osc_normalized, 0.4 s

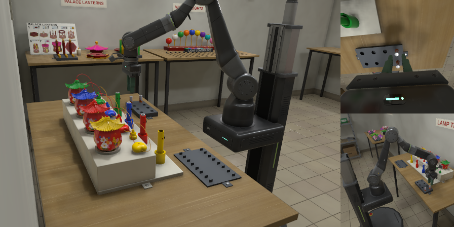R 490 -278 89, 0 1 -100, -2 -100 -1, 24. Base. Camera 977 972 460, -46 -82 -34, -88 48 5

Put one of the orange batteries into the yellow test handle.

[-0.002, 0.005, -0.008, 0.000, 0.000, 0.000, 0.56, 0.000, 0.000, 0.000]
